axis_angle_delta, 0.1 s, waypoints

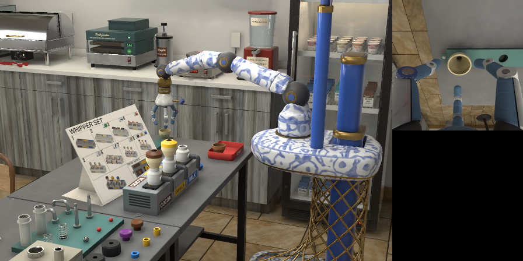R 696 -76 92, 1 0 -100, 51 86 0, 72, tips 0 -44 147, 38 22 146, -38 22 147. Base. Camera -369 2273 818, 34 -89 -28, -93 -36 0

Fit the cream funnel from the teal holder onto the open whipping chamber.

position: -0.1 0.2 -1.4; gripper: 7.2; index: 0.0 0.0 0.0; middle: 0.0 0.0 0.0
base: 0.0 0.0 0.0
